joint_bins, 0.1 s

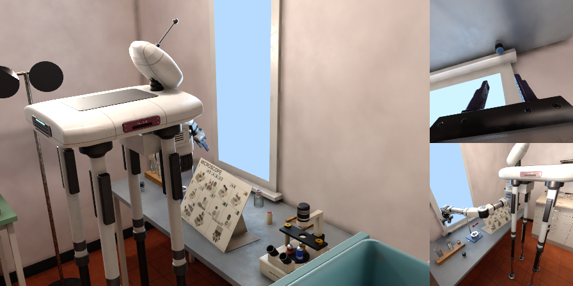R joints -86 86 86 68 85 63 -156, 746 504 190, 52 0 -86, 4 100 3, 55. Torso joints 673. Base. Camera -629 -1374 1026, 58 75 -33, 78 -62 -3

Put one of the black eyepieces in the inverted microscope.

132 122 129 120 129 121 133 128 128 128 128 128
